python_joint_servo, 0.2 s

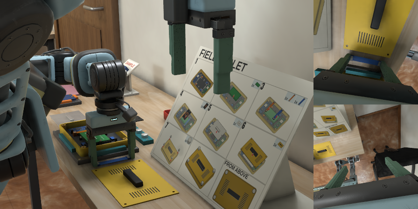R joints 45 132 18 102 138 -103 22, 365 -404 1102, -1 -1 -100, 0 -100 1, 110. L joints 116 33 -80 125 85 -98 0, 408 105 773, 0 0 -100, -100 1 0, 87. Torso joints 253. Base. Camera 21 -1011 1283, 40 87 -31, 90 -43 -3
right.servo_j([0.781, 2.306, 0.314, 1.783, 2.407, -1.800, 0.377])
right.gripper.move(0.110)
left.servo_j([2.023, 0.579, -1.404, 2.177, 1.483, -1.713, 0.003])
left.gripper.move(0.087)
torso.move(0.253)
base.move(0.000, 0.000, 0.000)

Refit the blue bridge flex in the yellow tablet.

left.servo_j([2.060, 0.573, -1.367, 2.176, 1.541, -1.743, 0.012])
left.gripper.move(0.078)
